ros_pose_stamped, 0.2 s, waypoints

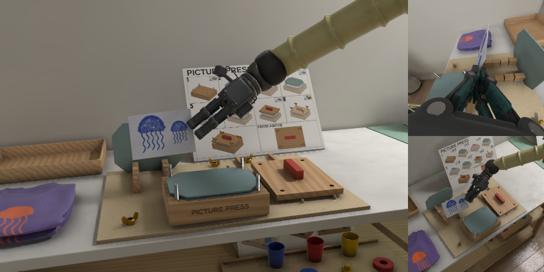R 854 104 158, -8 84 -54, 88 -20 -43, 1. Base. Camera -13 318 376, 93 -25 -26, -26 -96 -4
pose: {position: {x: 0.8544, y: 0.1036, z: 0.1583}, orientation: {x: -0.741, y: -0.469, z: -0.219, w: 0.426}}
gripper: {position: 0.0008}
base: {forward: 0.0000, left: 0.0000, turn_left: 0.000}

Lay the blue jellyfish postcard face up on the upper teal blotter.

pose: {position: {x: 0.8255, y: 0.0894, z: 0.1780}, orientation: {x: -0.788, y: -0.382, z: -0.111, w: 0.470}}
gripper: {position: 0.0000}
base: {forward: -0.0001, left: 0.0000, turn_left: 0.000}
